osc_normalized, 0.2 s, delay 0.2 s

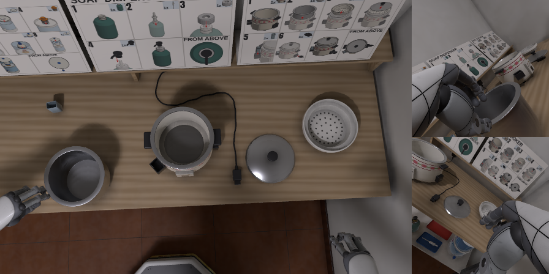R 325 -502 1075, 0 0 -100, 100 0 0, 104, tips 9 -10 133, 25 112 135, 7 113 135, -11 113 131. L 531 290 970, 35 -42 -84, -54 64 -54, 30, tips 15 -28 134, 25 -74 135, 6 -73 135, -11 -43 72. Base. Camera 467 -174 2018, 21 -2 -98, -5 -100 0

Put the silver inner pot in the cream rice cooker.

[0.000, 0.000, 0.000, 0.000, 0.000, 0.000, -1.00, 0.000, 0.000, 0.000, 0.000, 0.000, 0.000, 0.000, 0.000, 0.000, 0.000, 0.000, 0.000, 0.026, -0.034, -0.098, 0.000, 0.000, 0.000, 0.42, 0.000, 0.000, 0.000, 0.000, 0.000, 0.000, 0.000, 0.000, 0.000, 0.000, 0.000, 0.000, 0.000, 0.000, 0.000]
